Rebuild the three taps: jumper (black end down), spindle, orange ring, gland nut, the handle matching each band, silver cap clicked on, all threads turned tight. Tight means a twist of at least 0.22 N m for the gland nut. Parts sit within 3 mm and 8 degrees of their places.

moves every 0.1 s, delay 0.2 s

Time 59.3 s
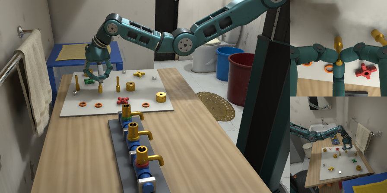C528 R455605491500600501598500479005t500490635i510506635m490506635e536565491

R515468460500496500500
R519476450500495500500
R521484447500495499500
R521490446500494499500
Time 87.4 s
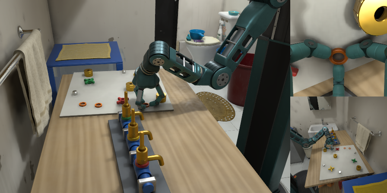C528 R502623469500600500558500419025t500479637i518510637m482510637e567593478

R500499500500499500500t500506496i492495494m508495494
R500494500500497500500t500505497
R500487500500495500500
R500476500500491500500m507496496
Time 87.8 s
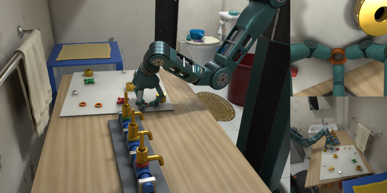C528 R502622469500600500559500419023t500479635i517510636m484509636e567594478

R500467499500487500500
R499458494500483500500
R498454487500481500500
R496455478500480500500
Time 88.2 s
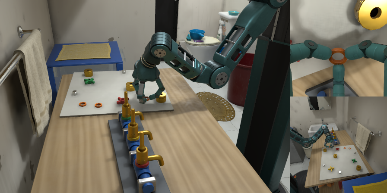C528 R502612469500600500570500429023t500479635i517510636m484509636e563591476

R495461470500480500500
R493468463500481500500
R493474459500482500500
R493478453500482500500i494495496m506495496
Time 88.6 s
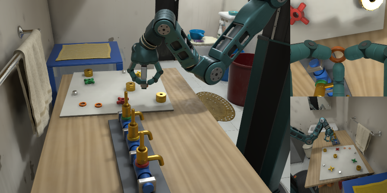C528 R500596461500600500585500448022t500479635i516509635m484509636e558585471

R493481447500482500500
R494485443500481500500
R495488442499481500500i494495496m506495496
R496491442499480500500i494495496m506495496
